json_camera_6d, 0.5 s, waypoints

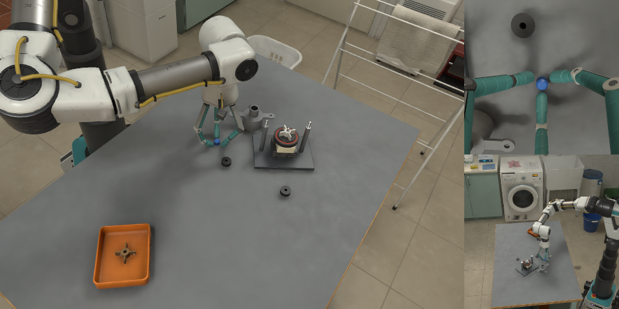R -38 -36 937, -7 64 76, -90 -37 24, 23, tips 0 -17 200, 16 9 200, -16 9 199. Base. Camera 706, 7 -64 -76
{"arm": {"position": [-0.038, -0.036, 0.937], "rotation": [-0.438, 0.667, -0.603, -0.896, -0.375, 0.237], "gripper": 0.023, "thumb": [0.000, -0.017, 0.200], "index": [0.016, 0.009, 0.200], "middle": [-0.016, 0.009, 0.199]}, "base": [0.000, 0.000, 0.000]}

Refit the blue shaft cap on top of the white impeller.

{"arm": {"position": [-0.038, -0.036, 0.937], "rotation": [-0.440, 0.670, -0.598, -0.896, -0.375, 0.239], "gripper": 0.000, "thumb": [0.000, -0.008, 0.200], "index": [0.006, 0.004, 0.200], "middle": [-0.009, 0.005, 0.199]}, "base": [0.000, 0.000, 0.000]}
